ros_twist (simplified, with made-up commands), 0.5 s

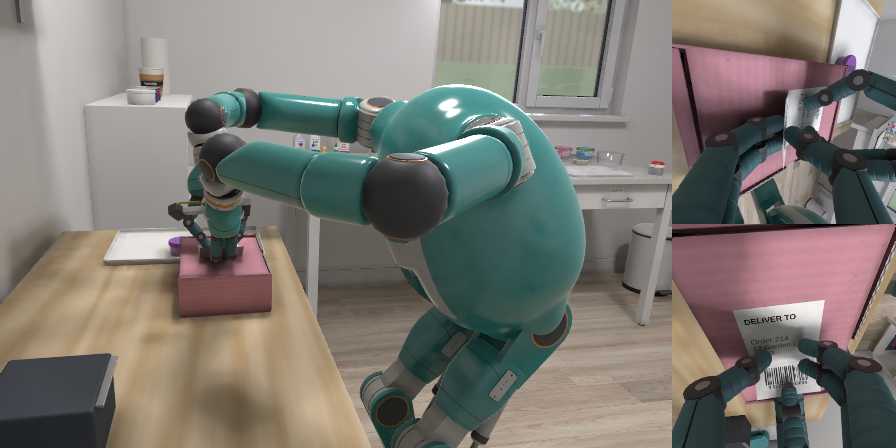R 487 -12 88, -5 35 -93, -100 6 7, 26, tips 0 -21 145, 12 22 147, -12 22 147. L 488 42 96, -4 -64 -77, -4 -77 64, 0, tips 0 9 145, 12 -7 146, -12 -7 146. Base. Camera 595 982 402, -31 -91 -27, -95 31 4

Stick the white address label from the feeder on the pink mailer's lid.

right_twist: {linear: {x: 0.000, y: 0.000, z: -0.001}, angular: {x: 0.00, y: 0.00, z: 0.00}}
right_gripper: {position: 0.032}
right_thumb: {thumb_x: 0.000, thumb_y: -0.005, thumb_z: 0.001}
right_index: {index_x: 0.000, index_y: 0.000, index_z: 0.000}
right_middle: {middle_x: 0.000, middle_y: 0.000, middle_z: 0.000}
left_twist: {linear: {x: 0.001, y: 0.011, z: 0.023}, angular: {x: 0.02, y: 0.29, z: 0.36}}
left_gripper: {position: 0.021}
left_thumb: {thumb_x: 0.000, thumb_y: 0.017, thumb_z: 0.000}
left_index: {index_x: 0.000, index_y: -0.025, index_z: 0.001}
left_middle: {middle_x: 0.000, middle_y: -0.026, middle_z: 0.000}
cmd_vel: {linear: {x: 0.000, y: 0.000}, angular: {z: 0.000}}
